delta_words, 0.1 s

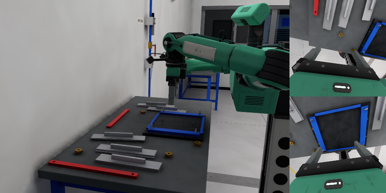R 180 264 1431, 0 100 0, 24 0 97, 110. L 111 238 1012, 0 100 6, 18 -5 98, 110. Base. Camera 1356, 0 23 97, 100 -1 0

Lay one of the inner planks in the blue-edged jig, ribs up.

R right 0 L left 19 down 25 near 12 tipaway 2 ccw 3 B500500500
